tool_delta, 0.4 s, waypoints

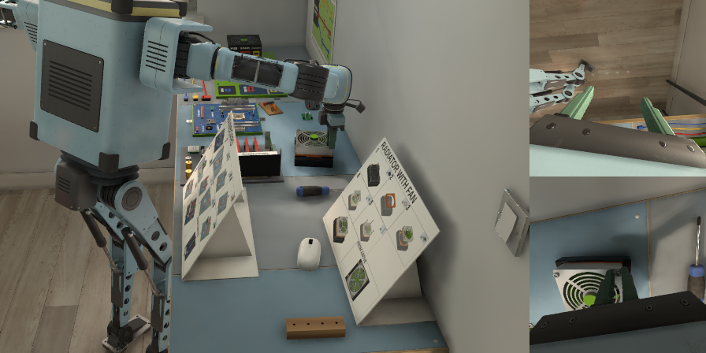R 236 945 1738, 0 100 0, 17 0 -99, 14. L -624 758 2076, -1 100 1, 20 -1 98, 82. Base. Camera 1021, 1 53 85, 100 -2 0

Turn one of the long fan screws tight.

R501500500500500410500 L500500500 B500500500
